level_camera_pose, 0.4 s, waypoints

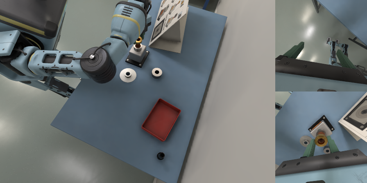R 14 620 591, -1 100 0, 78 0 63, 40. L -190 534 1013, 0 100 0, -3 0 -100, 110. Base. Camera 1616, 2 90 44, 100 -2 0
R503655398499600500578500563040 L452634503500600500497500400110 B500500500

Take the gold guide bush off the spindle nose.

R500647402500600500588500547032
